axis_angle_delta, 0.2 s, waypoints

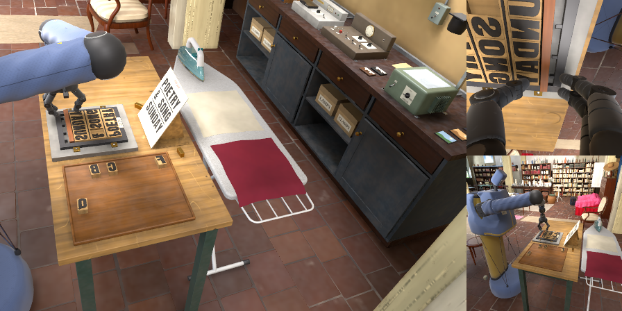R 526 218 940, 1 16 -99, -100 -3 -1, 56, tips 0 -40 176, 15 38 178, -15 39 178. Base. Camera 506 -1172 1917, 40 65 -64, 91 -38 18

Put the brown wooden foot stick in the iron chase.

position: 0.6 1.0 0.0; rotation: -0.96 0.05 -0.28 1.8; gripper: 5.6; thumb: 0.0 0.0 0.0; index: 0.0 0.0 0.0; middle: 0.0 -0.1 0.0
base: 0.0 0.0 0.0
